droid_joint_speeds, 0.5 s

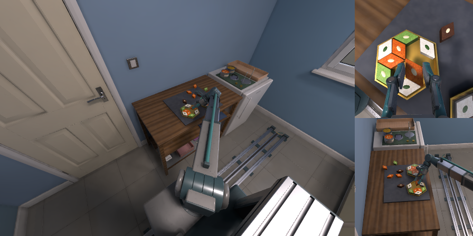R joints 51 85 109 110 39 -86 88, 586 -440 900, 50 39 -78, 61 -79 0, 35. Torso joints 641. Base. Camera 20 126 1629, 55 -37 -75, -56 -83 0

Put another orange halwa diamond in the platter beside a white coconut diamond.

[0.00, -0.06, 0.002, 0.002, 0.00, 0.04, -0.04, 0.64, 0.000, 0.000, 0.000, 0.000]
